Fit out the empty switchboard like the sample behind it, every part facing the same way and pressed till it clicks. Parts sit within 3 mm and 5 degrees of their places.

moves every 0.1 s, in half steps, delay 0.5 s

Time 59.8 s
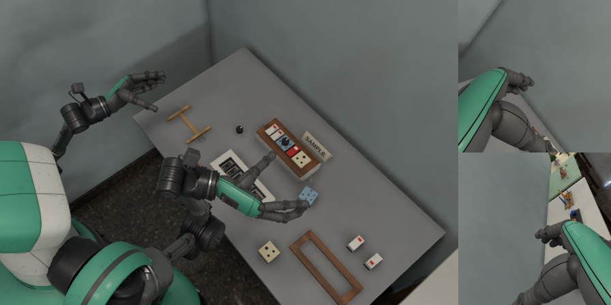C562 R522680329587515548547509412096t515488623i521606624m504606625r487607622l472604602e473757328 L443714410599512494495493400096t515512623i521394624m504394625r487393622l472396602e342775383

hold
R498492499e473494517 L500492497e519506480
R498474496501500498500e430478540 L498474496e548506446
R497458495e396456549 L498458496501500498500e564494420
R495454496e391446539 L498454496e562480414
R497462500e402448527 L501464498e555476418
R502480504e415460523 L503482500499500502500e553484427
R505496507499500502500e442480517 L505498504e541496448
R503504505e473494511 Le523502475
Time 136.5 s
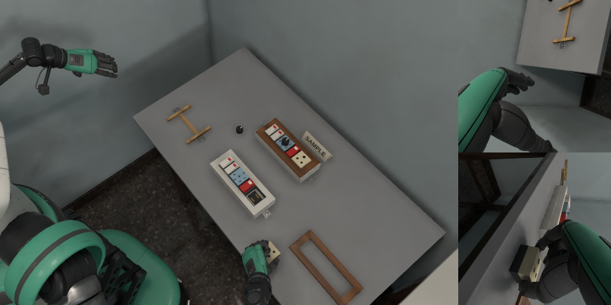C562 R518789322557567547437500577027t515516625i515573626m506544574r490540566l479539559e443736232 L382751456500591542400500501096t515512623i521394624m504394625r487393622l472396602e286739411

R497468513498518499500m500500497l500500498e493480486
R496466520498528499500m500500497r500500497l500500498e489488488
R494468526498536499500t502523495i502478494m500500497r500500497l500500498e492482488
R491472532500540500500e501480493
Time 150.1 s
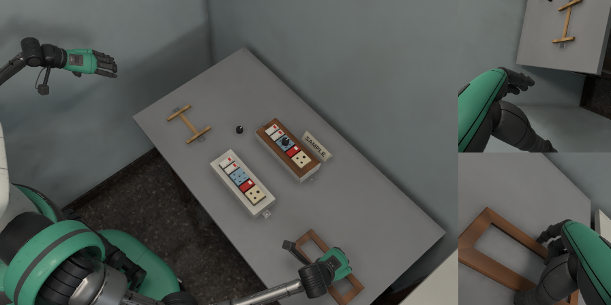C562 R559792312501600500579499562055t515500624i514597625m507544570r490540562l479539556e461755273 L382751456500591542400500501096t515512623i521394624m504394625r487393622l472396602e286739411

R498494499
R498488499
R500484500
R500486500r500502499l500501499
hold
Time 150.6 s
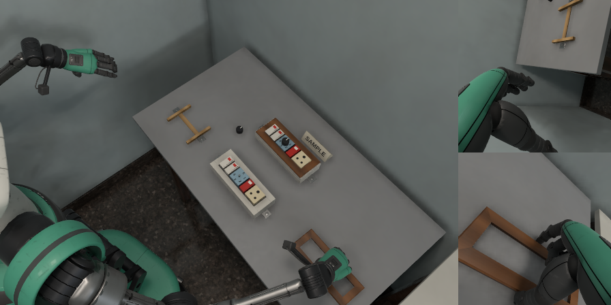C562 R559792312501600500579499562055t515500624i515597625m507544566r491540559l479540553e461755273 L382752456500591542400500501096t515512623i521394624m504394625r487393622l472396602e286739411

hold
hold
R496476505
R490452512
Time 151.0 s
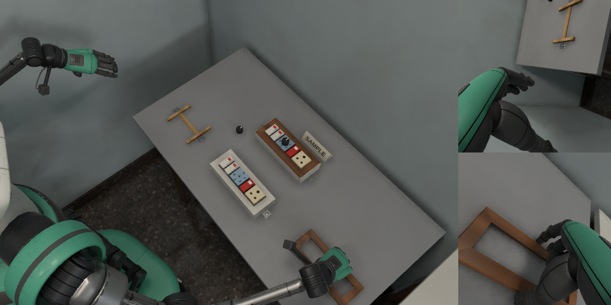C562 R559790312500600500579500562055t515500624i515596625m507545565r490541558l479540553e461754273 L382751456500591542400500501096t515512623i521394624m504394625r487393622l472396602e286739411

R474434531
R456434549
R440438565
R433450571
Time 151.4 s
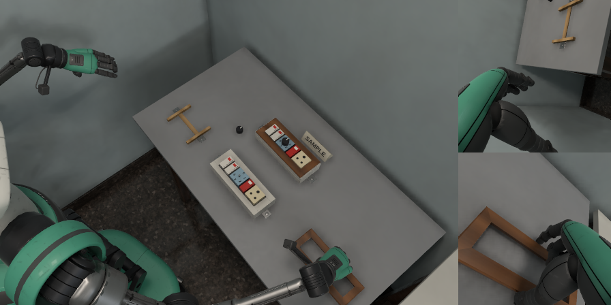C562 R559789312500600500579501562055t515500624i515596625m507545565r490543557l478541552e462754273 L382751456500591542400500501096t515512623i521394624m504394625r487393622l472396602e286739411

R427462577
R426470579
R426476582t501509501
R425482583
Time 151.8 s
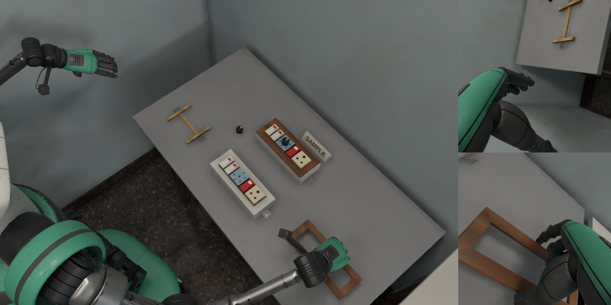C562 R552777319500600500579500562055t515500624i515596625m507545565r490543557l478541552e461755272 L382751456500591542400500501096t515512623i521394624m504394625r487393622l472396602e286739411

R424488582
R424492582
R424496582501498498500
R422500584
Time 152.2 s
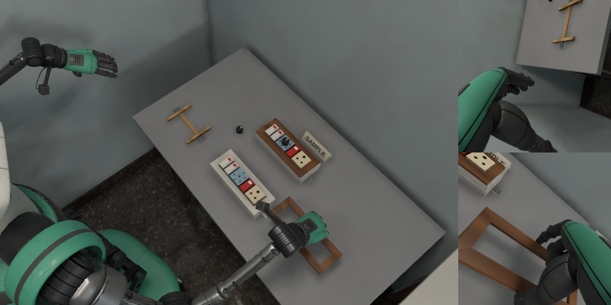C562 R538770334500600499579500562055t515500624i515596625m507545565r490543557l478541552e458758275 L382751456500591542400500501096t515512623i521394624m504394625r487393622l472396602e286739411

R422506581
R425510581
R429518576
R435524568
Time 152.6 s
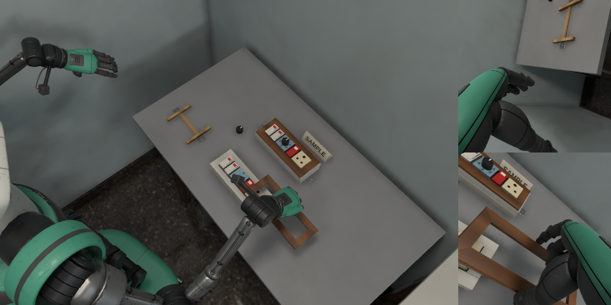C562 R523768351500600499579500562056t515499624i515596625m507545565r490543557l478541552e456762281 L382751456500591542400500501096t515512623i521394624m504394625r487393622l472396602e286739411

R452528551
R469528534
R484520516
hold
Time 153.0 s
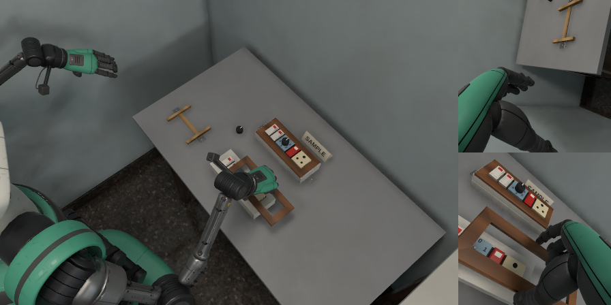C562 R508769367501600500578500562056t515499624i515596625m507545565r490543557l478541552e453765289 L382751456500591542400500501096t515512623i521394624m504394625r487393622l472396602e286739411

hold
hold
R498504499498500496500
R497510500496500492500
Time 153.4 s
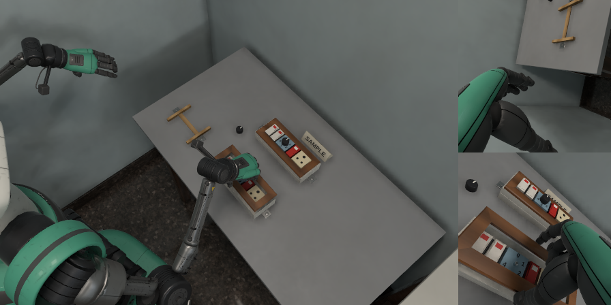C562 R499775377500600500578500562056t515499624i515596625m507545565r490543557l478541552e450767292 L382752456500591542400500501096t515512623i521394624m504394625r487393622l472396602e286739411

R499512502494500492500
R499510502
R499508502497500497500
R499510502
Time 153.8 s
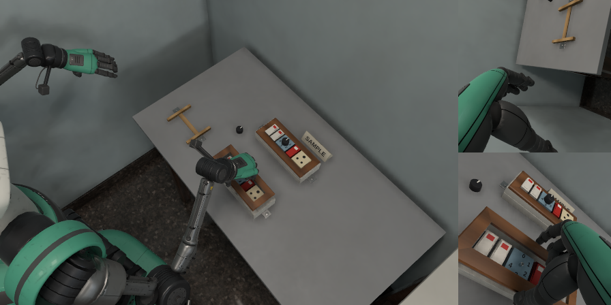C562 R499775377501600500578499562056t515499624i515596625m507545565r490543557l478541552e450767292 L382751456500591542400500501096t515512623i521394624m504394625r487393622l472396602e286739411

R501506498
R503504497
R504502495
R503504497
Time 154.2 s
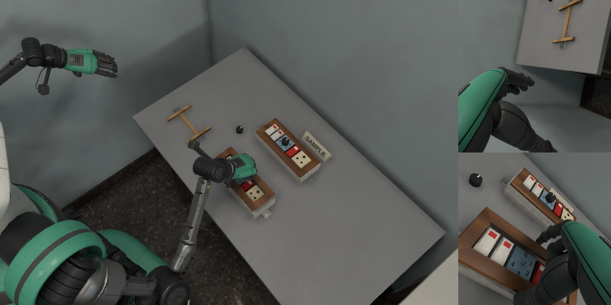C562 R498778377505600497578498562056t515499624i515596625m507545565r490543557l478541552e449767292 L382752456500591542400500501096t515512623i521394624m504394625r487393622l472396602e286739411

R501506498502500501500
R498508499
R498510499503500503500
R498510499505500504500
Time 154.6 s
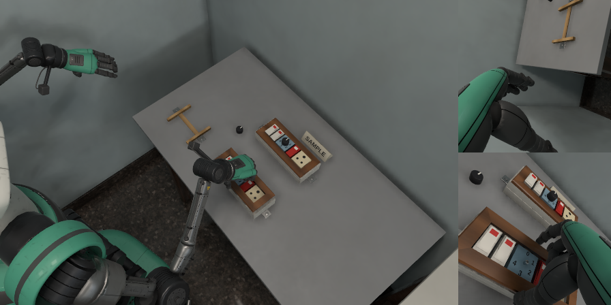C562 R499779377505600496578498562056t515499624i515596625m507545565r490543557l478541552e449767291 L382751456500591542400500501096t515512623i521394624m504394625r487393622l472396602e286739411

R500508500
hold
R500502500
hold
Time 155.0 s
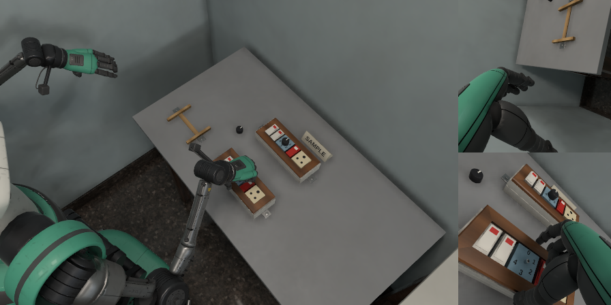C562 R499781377504600497578498562056t516499624i515596625m507545565r490543557l478541552e448768290 L382752456500591542400500501096t515512623i521394624m504394625r487393622l472396602e286739411

hold
R500500500t500505501i500495501
R500496500t500501500i501500500
R500492500t500499500i500501500
R500490500t500498500i500502500
R501486498t500497500i499502500
R501486498t500495500i500505500m500499503r500500502l500499502
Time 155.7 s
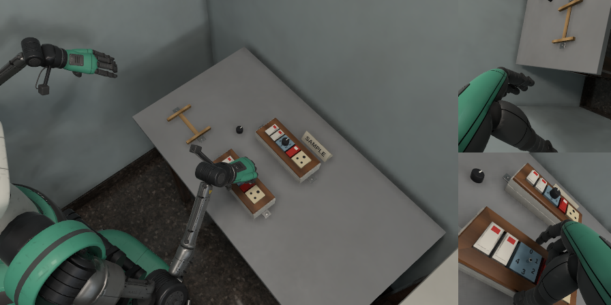C562 R499782377503600499578498562056t515499624i515596625m507545565r490543557l478541552e448768290 L382752456500591542400500501096t515512623i521394624m504394625r487393622l472396602e286739411

Rt500493499i500506499m500499505r500500504l500500503
R500496500m500500506l500499504
Rm500500506r500498506l500500503
Rr500498504
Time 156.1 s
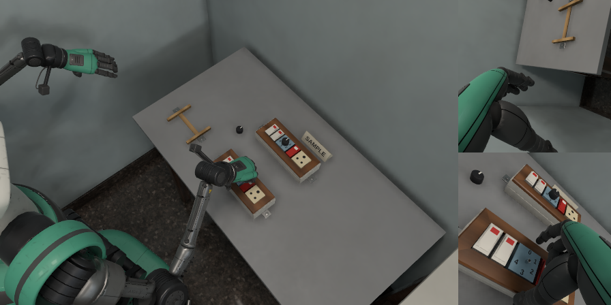C562 R499780377503600499578498562059t515497624i515598625m507545565r490543557l478541552e448768290 L382752456500591542400500501096t515512623i521394624m504394625r487393622l472396602e286739411

Rm500500503r500498503l500500502
Rt500507501i500492502r500499502l501498503
R500498500500502503500t500513501i500486501r500500502
Rt500515501i500484501l501499502
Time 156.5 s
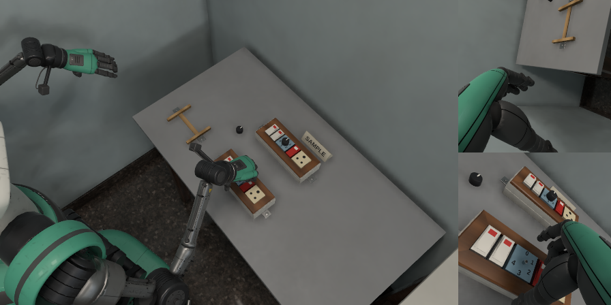C562 R499779377503600499578498562068t515491624i515604624m507544571r490542562l478540556e449767291 L382751456500591542400500501096t515512623i521394624m504394625r487393622l472396602e286739411

Rt500512500i501489500
Ri500496500
Rt500506500i501494500m500500499r500500499l500500499
Rt500503500i500497500m500499500r500500499l500500501
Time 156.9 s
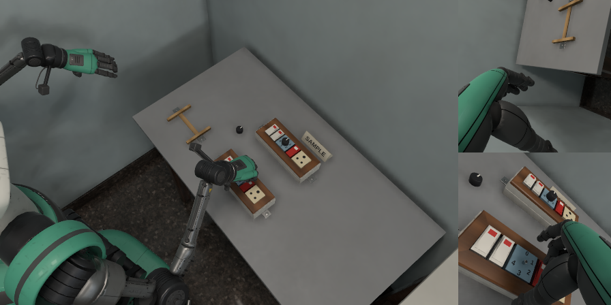C562 R499779377502600499578499562059t515496624i515597625m506544574r490540566l479539559e449767291 L382751456500591542400500501096t515512623i521394624m504394625r487393622l472396602e286739411

Rt500501500i500499500r500500499l500500501
Rt500505500i500496500m500500499l500500499
Rt500501500i500498500m500500501r500500501l501500500
Rt500502500i500497500m500501500
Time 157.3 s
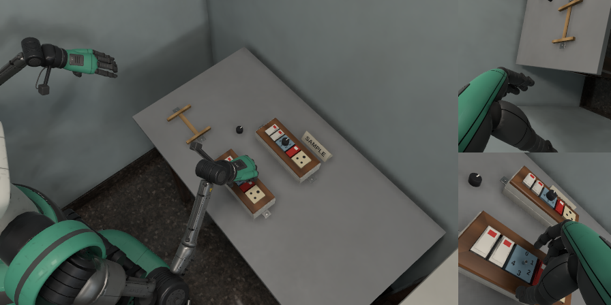C562 R499779377502600499579499562041t515508624i515586625m506544574r490540566l479539559e449767291 L382751456500591542400500501096t515512623i521394624m504394625r487393622l472396602e286739411

R500504500t500506500i500493500m500500498r500500498l500500498
R500510500t499500500i499500500m499500500r499500500l499500500
R500514500t500499500i500502500m500500501r500500501l500500501
R501514498m500500502r500500501l500500501
R501520498t500497500i500505500
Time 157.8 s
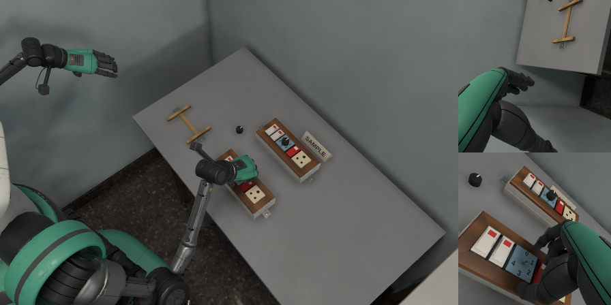C562 R499779377502600499579499562035t515512624i515581625m507543574r490540566l479539560e449767291 L382752456500591542400500501096t515512623i521394624m504394625r487393622l472396602e286739411

R501526498i500505500
R500530500t500496500
R498534499i500506500
Rt500496500i500505500
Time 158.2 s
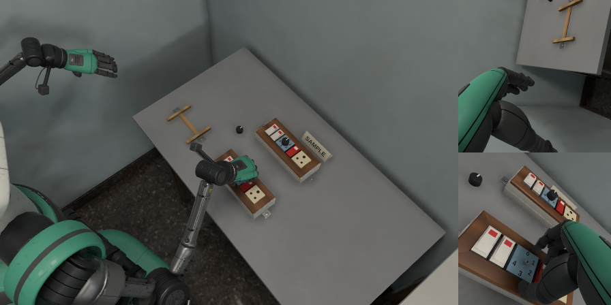C562 R499780377502600500579498562031t515515624i515578625m506544574r490540566l479539560e448768291 L382751456500591542400500501096t515512623i521394624m504394625r487393622l472396602e286739411

Rt501495501i500506501
hold
Ri500506501
R501534498496500502500t501494501
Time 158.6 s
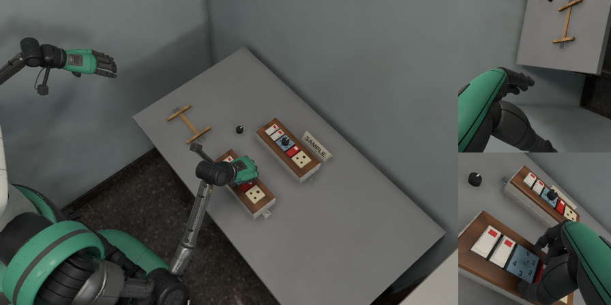C562 R499780377502600500579498562032t515514624i515579625m506544574r490540566l478539559e448768291 L381751456501591542400500501096t515512623i521394624m504394625r487393622l472396602e286739411

Rt501493501i500507500
Rt501495501i500504500
R499512504497498500500t500503500i500496500
R497476516500498497500t500504500
R497456531499490492500i500495500
R497452544494482482500i500498500
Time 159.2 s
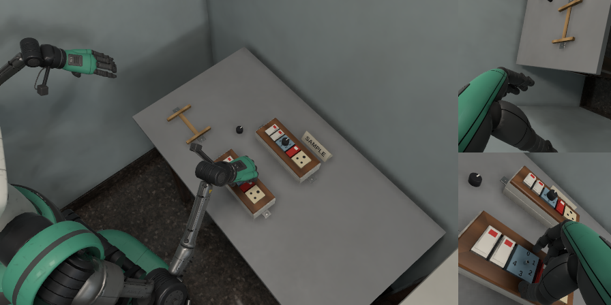C562 R499780377502600500579498562032t515514624i515579625m506544574r490540566l478539559e448768291 L381751456501591542400500501096t515512623i521394624m504394625r487393622l472396602e286739411

R493470549490474478500t501506499i501494499m500500498r500500498l501500499
R492482553488470477500t501500500i500499500m499500500r500500501l501500500
R493490555488468477500t500504500i500495500m500500499r500500499l501500499
R495496556486470476500t500499501i500502501m500500501r500500501l500500501
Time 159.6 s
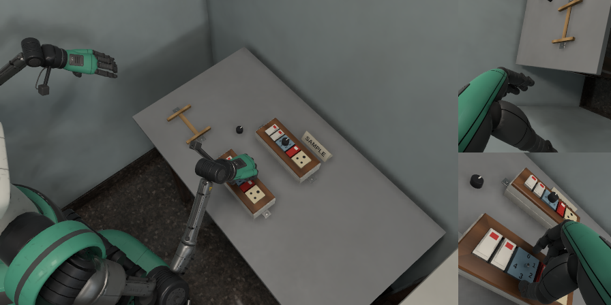C562 R499776380504600499577497564027t515517624i515576625m506544574r490540566l478539559e450767294 L382752456500591542400500501096t515512623i521394624m504394625r487393622l472396602e286739411

R495500556488470474500
R492502556489468475500i500502500
R492504553491468477500
R492506553491470477500
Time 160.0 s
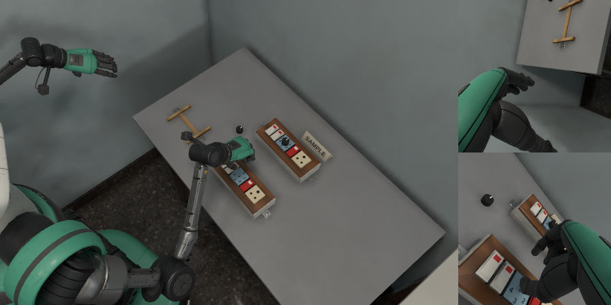C562 R498771390520598493562492578023t515520624i515573625m506544574r490540566l479539559e454763300 L382751456500591542400500501096t515512623i521394624m504394625r487393622l472396602e286739411

R493510555491470474500
R493512555491470474500
R493516552491470474500
R493518552492470475500
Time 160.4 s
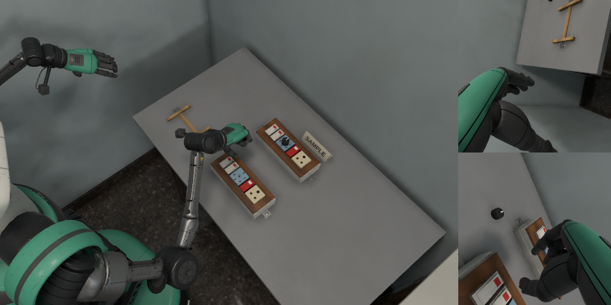C562 R498771401538592491543490590024t515520625i515574626m506544574r490540566l479539560e456760306 L382751456500591542400500501096t515512623i521394624m504394625r487393622l472396602e286739411

R495522550492468475500
R494524547492468475500
R494528545492470475500
R494530539494472476500
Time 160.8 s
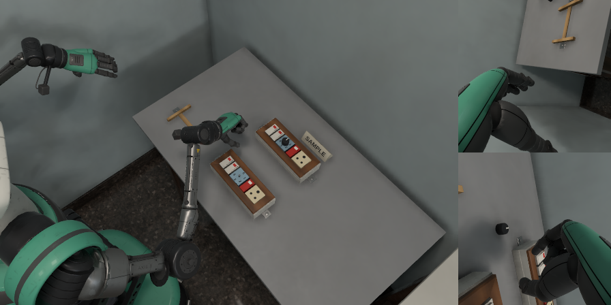C562 R497773412556583494522492597024t515519625i515574625m506544574r490540566l479539560e457757311 L382751456500591542400500501096t515512623i521394624m504394625r487393622l472396602e286739411

R496532533494478482500
R498530524497484487500
R499522517
hold
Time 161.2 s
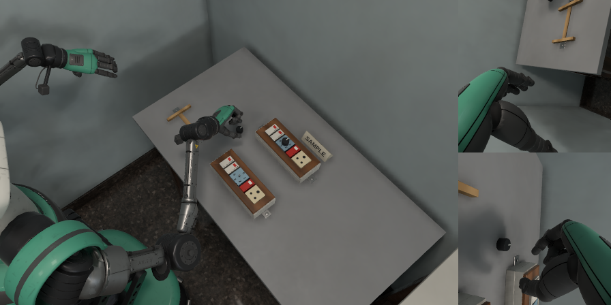C562 R497778422570572503500496600024t515519625i515574625m506544574r490540566l479539560e457756314 L382751456500591542400500501096t515512623i521394624m504394625r487393622l472396602e286739411

R499502502500500500500
hold
hold
R501514498
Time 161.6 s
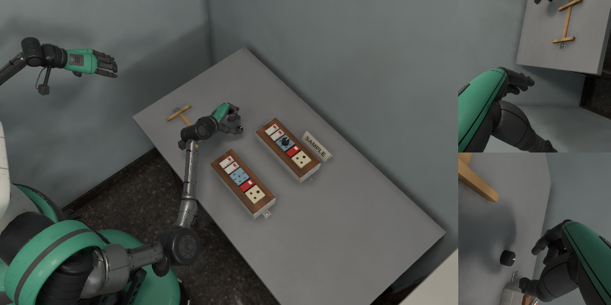C562 R497783428576565509489499599024t515519625i515574625m506544574r490540566l479539560e456756316 L382751456500591542400500501096t515512623i521394624m504394625r487393622l472396602e286739411

R504526498
R503536497
R500532500
R498528499
R500520500
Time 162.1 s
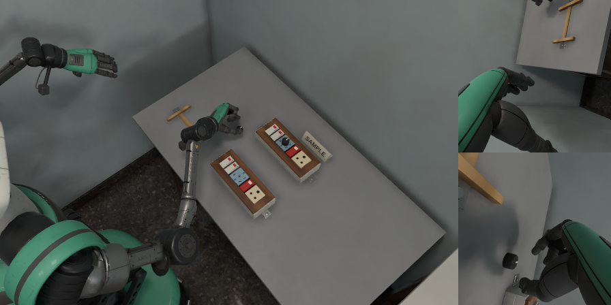C562 R497784428576565509489499599024t515519625i515574625m506544574r490540566l479539560e456756317 L382751456500591542400500501096t515512623i521394624m504394625r487393622l472396602e286739411

hold
hold
R498502499499500502500
hold
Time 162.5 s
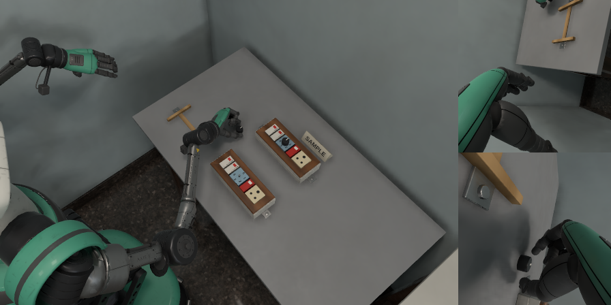C562 R497791428576565509489500599024t515519625i515574625m506544574r490540566l479539560e454757317 L382752456500591542400500501096t515512623i521394624m504394625r487393622l472396602e286739411

hold
hold
Rt500506500i500495500
hold
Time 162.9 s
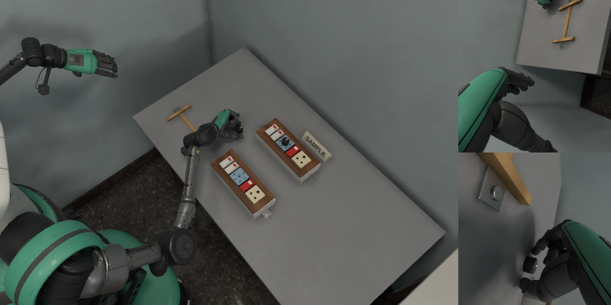C562 R497792428576565509489500599024t515520625i515574625m506544574r490540566l479539560e454757317 L382751456500591542400500501096t515512623i521394624m504394625r487393622l472396602e286739411

Rt500506500
Rt501506500i501494500
Rt501505500i501494500
Rt501505500i501494500
Rt500505500i500493500
Rt500505500i500493500
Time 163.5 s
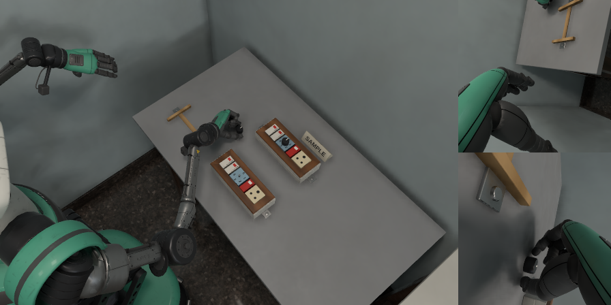C562 R497792428575565509489500599018t514524625i515572626m506544574r490540566l479539560e454757317 L382751456500591542400500501096t515512623i521394624m504394625r487393622l472396602e286739411

Rt500503499i500494499
Rt501506498i501493498l500500499
Rt502511496i502488496m500500497r500500497l500500497
Rt502514496i503485495l501500497
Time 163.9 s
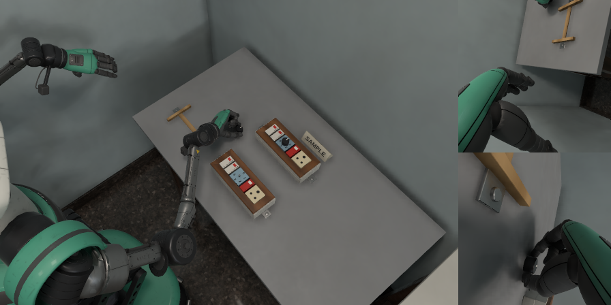C562 R497792428575565509489500599011t515529625i515568626m506544574r490540566l479539560e454757317 L382751456500591542400500501096t515512623i521394624m504394625r487393622l472396602e286739411

R503490497m500500497r500500497
R502468491m500500497r500500497l501501497
R502444478t501511497i501488497m500500497
R502430460500498500500t501507498i500493498m500500497r500500497
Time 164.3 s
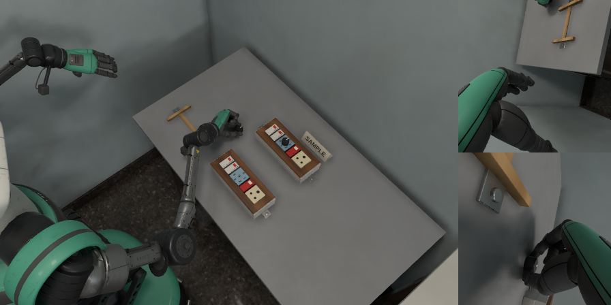C562 R497792428575565509489500599009t515531625i515566626m506544574r490540566l478539559e454758317 L382751456500591542400500501096t515512623i521394624m504394625r487393622l472396602e286739411

R502432439m500500497r500500497l500500498
R501440420t501508498i501492498m500500497
R502454408500500500500t501510498i501490498m500500497r500501498l500501498
R501466399t501511497i502489497m500500497r500501498
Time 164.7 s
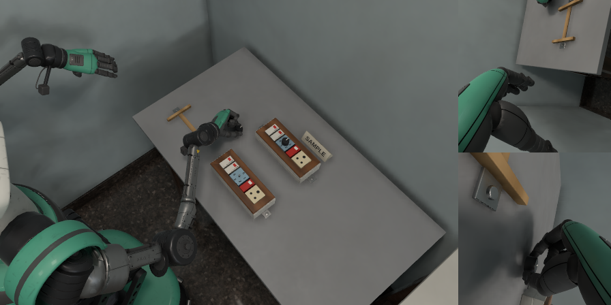C562 R497789427575565509489500599008t515531624i516565625m506544570r490540562l479540556e456757315 L382752456500591542400500501096t515512623i521394624m504394625r487393622l472396602e286739411

R501476396500498500500t501512497i502487497l500501498
R502484395t501513496i502486496m500501498r500501499
R502494398l500501499
R503502403r499501499
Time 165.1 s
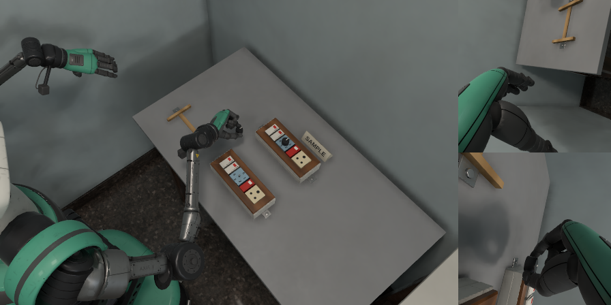C562 R497776414575565510487500599008t515531624i515565625m506544566r490540559l479540553e461756301 L382751456500591542400500501096t515512623i521394624m504394625r487393622l472396602e286739411

R501510420r499501499
R501516443499500502500
R501516467
R502508486t501509497i502490497r500501499
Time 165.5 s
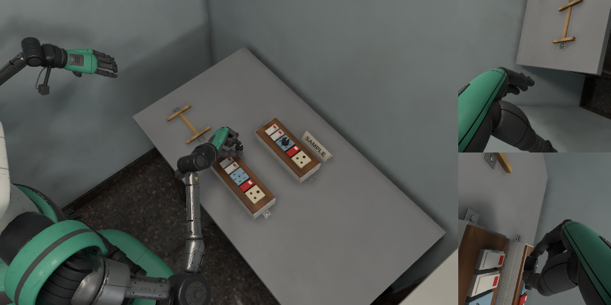C562 R497772394575565511486499599008t515531624i515565626m507544563r490541557l478541551e465752279 L382751456500591542400500501096t515512623i521394624m504394625r487393622l472396602e286739411

Rt500506498i501494498r500501500
Rm500500501r500500501l501499501
Rm500500502r500500502
Rl500499502
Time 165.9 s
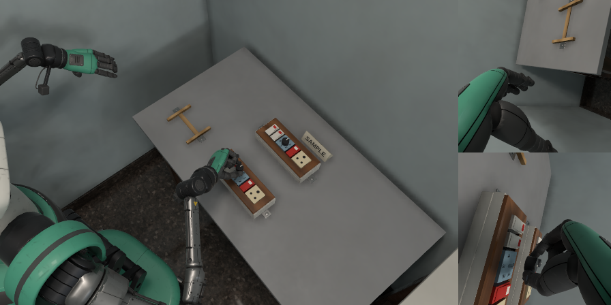C562 R496774380575565511485500599008t515531624i515565626m507545563r490542556l478542551e466746266 L382751456500591542400500501096t515512623i521394624m504394625r487393622l472396602e286739411

R497504500503502500500
R496508499506504499500
R494510498
R497508497
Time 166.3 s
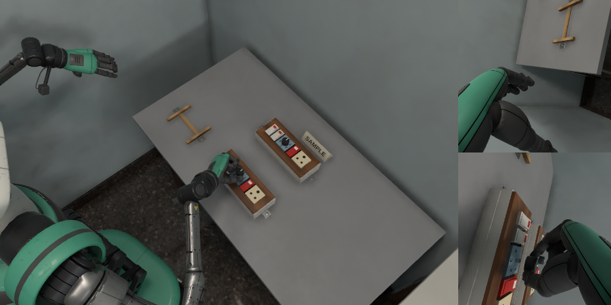C562 R497775379575565511486500599009t515531624i515565625m507545564r490542557l479541552e466745266 L382752456500591542400500501096t515512623i521394624m504394625r487393622l472396602e286739411

R500506500
R501508498
R501508498
R500508500
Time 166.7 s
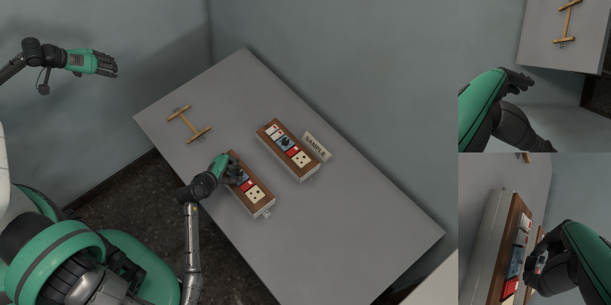C562 R496776379575565511487498599009t515531624i515565625m507545565r490543558l478541553e464747265 L382752456500591542400500501096t515512623i521394624m504394625r487393622l472396602e286739411

R500508500
R500508500
R498506499
R498506499
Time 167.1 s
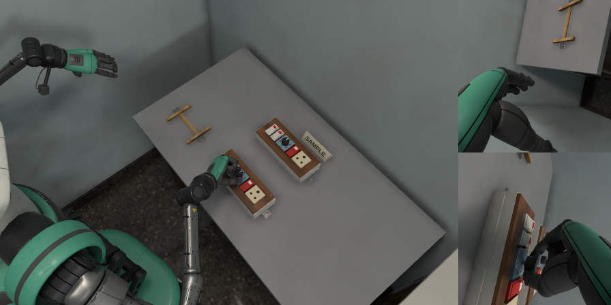C562 R496777378575565511487498599009t515531624i515565625m507545565r490543558l478541553e464747265 L382752456500591542400500501096t515512623i521394624m504394625r487393622l472396602e286739411

hold
R500502500t502506499m500499501r500499501l501500500
Rt502507499i501491498r500499500
Rt503508498i502490498m500500499r500500499l501500499
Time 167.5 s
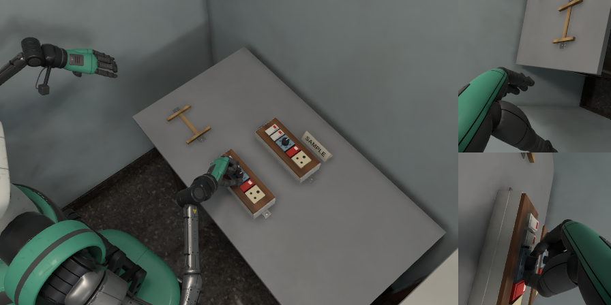C562 R496779378575565511487498599009t514531624i515565625m507545565r490543558l478541553e464748265 L382752456500591542400500501096t515512623i521394624m504394625r487393622l472396602e286739411

Rt503510498i502489498r500501498l500501499
Rt502505499i501495499m500500499r500500499
Rt499500500i499500500m500500501r500500501l500500501
Rt500499500i500501500
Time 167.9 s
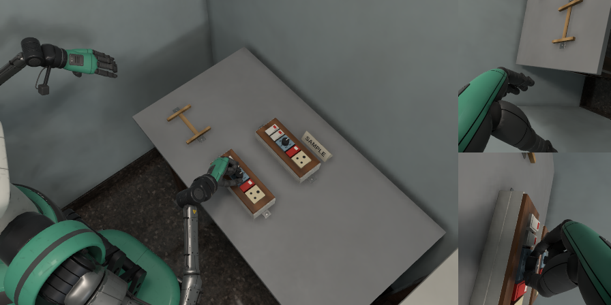C562 R496779378575565511487497599008t514531624i515566625m507544565r490542559l478541553e464748265 L382751456500591542400500501096t515512623i521394624m504394625r487393622l472396602e286739411

Rt500498500i500502500m500500501r500500501
Rt500498500i500502500
Rt500497500i500503500
Rt501491500i500508500m500499503r500499503l500499502
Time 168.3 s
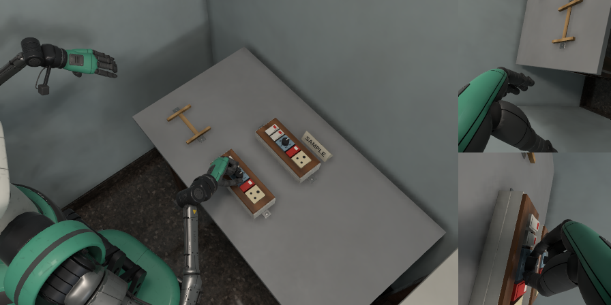C562 R496779378575565511487497599009t514531624i515566626m507544564r490542558l478542552e464748265 L382751456500591542400500501096t515512623i521394624m504394625r487393622l472396602e286739411

Ri500509500m500499505r500499505l501498503
Rt501494500i500510500m500500504l500499502
Rm500500506r500499504l500500502
Rt502497500i501504499r500499503l500500502
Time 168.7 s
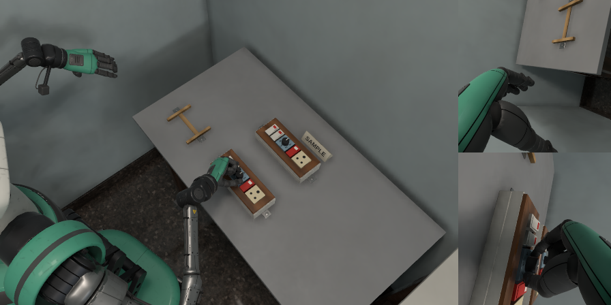C562 R496779378575565511487497599012t513528624i515567625m507544565r490542559l478541553e463748265 L382751456500591542400500501096t515512623i521394624m504394625r487393622l472396602e286739411

Rt502496501i501502500r500500502
Rr500500501l500500502
R498498499t501497501i500501501r500500501l501500502
R498496499t501503500i500496500r500500499
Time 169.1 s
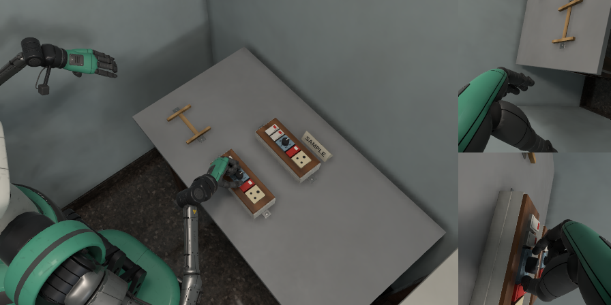C562 R496779379575565511487498599021t514523624i515576625m507543570r490541564l478540556e463748265 L382752456500591542400500501096t515512623i521394624m504394625r487393622l472396602e286739411

R500494500t501508498i501491499m500500497r500500497l501500498
R500486500t500497500i500497500m500500501r500500501l500500501
R501478498r500500501
R499472494l500500502
R500470487498498499500
